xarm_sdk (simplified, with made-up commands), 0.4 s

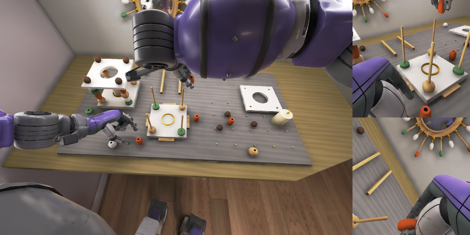R 460 93 181, 16 -44 -88, 94 35 0, 8, tips 15 30 124, 16 60 125, 7 45 63, -10 43 56. L 273 231 65, 0 -52 -86, -100 0 0, 21, tips 15 -22 124, 15 -71 126, 7 -44 74, -10 -40 66. Base. Head 20 59. Camera 145 23 492, 48 18 -86, 34 -94 0
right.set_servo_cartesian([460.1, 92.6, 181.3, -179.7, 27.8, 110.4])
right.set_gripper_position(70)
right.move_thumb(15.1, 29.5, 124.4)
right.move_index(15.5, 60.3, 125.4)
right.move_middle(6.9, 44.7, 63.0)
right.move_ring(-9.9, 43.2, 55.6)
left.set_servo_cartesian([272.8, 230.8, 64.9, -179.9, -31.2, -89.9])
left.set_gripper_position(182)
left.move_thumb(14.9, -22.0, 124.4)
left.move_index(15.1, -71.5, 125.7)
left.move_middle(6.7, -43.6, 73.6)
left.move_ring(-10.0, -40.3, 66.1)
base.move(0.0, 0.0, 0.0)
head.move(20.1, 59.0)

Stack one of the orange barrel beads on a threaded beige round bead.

right.set_servo_cartesian([459.4, 95.4, 180.9, -179.7, 27.8, 110.4])
right.set_gripper_position(0)
right.move_thumb(16.8, 45.2, 120.0)
right.move_index(18.3, 46.9, 121.0)
right.move_middle(6.8, 44.8, 63.1)
right.move_ring(-9.9, 42.4, 56.0)
left.set_servo_cartesian([272.5, 228.5, 61.4, -180.1, -31.0, -89.9])
left.move_thumb(15.1, -22.0, 124.4)
left.move_index(15.0, -71.3, 125.7)
left.move_middle(6.6, -43.5, 73.2)
left.move_ring(-10.0, -40.4, 66.2)
base.move(-0.1, -0.1, 0.0)
head.move(20.1, 58.9)
